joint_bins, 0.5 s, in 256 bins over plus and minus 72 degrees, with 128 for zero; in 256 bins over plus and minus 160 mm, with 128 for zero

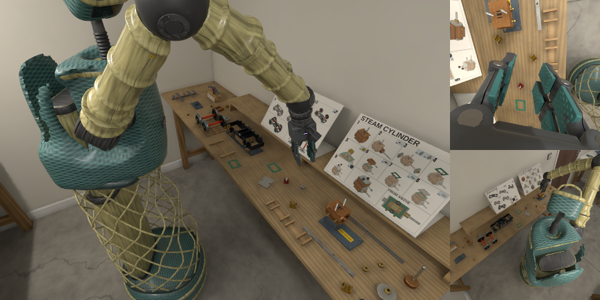R joints 141 25 25 111 -60 -42 -44, 746 -193 329, 21 0 -98, -97 -9 -21, 36. Torso joints 845. Base. Camera 484 -888 883, -3 80 -60, 100 1 -4

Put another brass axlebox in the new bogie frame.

128 128 128 128 128 128 128 83 128 128 128 148
